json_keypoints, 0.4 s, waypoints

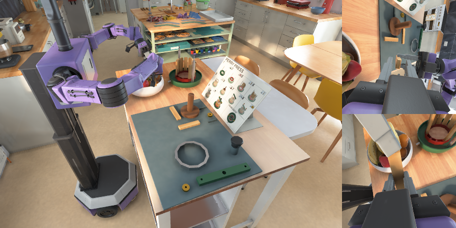R 471 13 1122, 0 71 -71, 100 0 1, 26. L 470 73 1172, 37 -66 -65, 0 -71 71, 34. Base. Camera 401 -1021 1674, 13 76 -64, 98 -18 -1
{"right": {"points": [471.1, -71.7, 1206.9, 448.2, 13.0, 1121.9, 494.2, 13.2, 1122.2]}, "left": {"points": [425.6, 151.9, 1250.5, 470.4, 54.0, 1191.0, 470.5, 92.2, 1152.8]}, "base": [0.0, 0.0, 0.000]}

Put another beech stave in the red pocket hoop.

{"right": {"points": [470.9, -72.1, 1206.9, 460.5, 12.7, 1122.0, 481.5, 12.8, 1122.1]}, "left": {"points": [425.2, 140.4, 1238.9, 470.2, 42.5, 1179.6, 470.3, 80.6, 1141.3]}}
